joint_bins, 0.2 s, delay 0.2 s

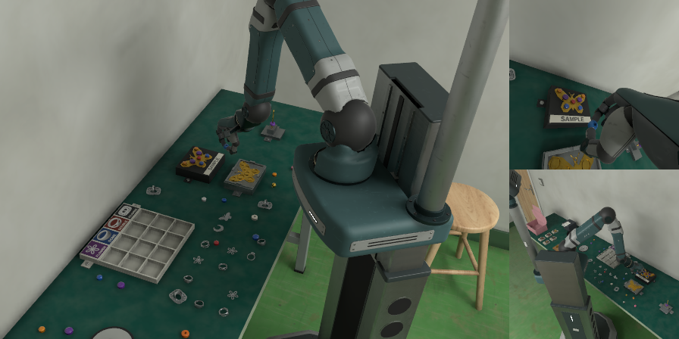R joints 74 48 127 -34 0, 207 -449 107, 2 -5 -100, 27 -96 5, 6, tips 18 30 106, 19 58 108, 6 43 70. Torso joints 777. Base. Camera 540 905 1083, -24 -76 -60, -96 26 6

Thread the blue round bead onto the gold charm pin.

143 133 109 143 129 14 128 128 128 128 128 128 128 128 128 128 128 128 128
